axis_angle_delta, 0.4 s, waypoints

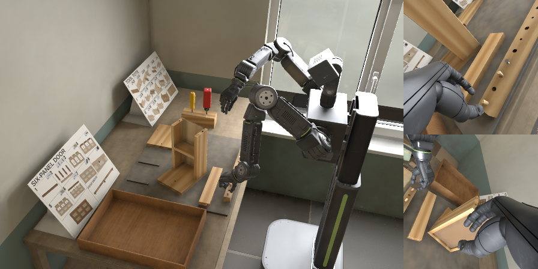R 480 53 1141, 18 7 -98, 35 93 13, 22, tips 12 22 105, 20 57 105, 5 56 105, -9 33 55, -18 32 50. L 404 308 904, 0 0 -100, -90 43 0, 11, tips 13 -23 105, 13 -56 105, 5 -37 62, -8 -33 56, -18 -33 50. Base. Camera 176 1598 2134, 21 -78 -58, -96 -27 2

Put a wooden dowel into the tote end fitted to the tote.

right position: -0.1 0.0 0.0; gripper: 2.2; thumb: 0.0 0.1 0.0; index: 0.0 0.1 -0.1; middle: 0.0 0.0 0.0; ring: 0.0 0.0 0.0; little: 0.0 0.0 0.0
left position: -0.1 -0.2 -2.7; rotation: 0.31 0.95 0.11 0.7; gripper: 1.1; thumb: 0.0 0.1 0.0; index: 0.0 0.0 0.0; middle: 0.0 0.0 0.0; ring: -0.1 0.0 0.0; little: 0.0 0.1 0.0
base: 0.0 0.0 0.0
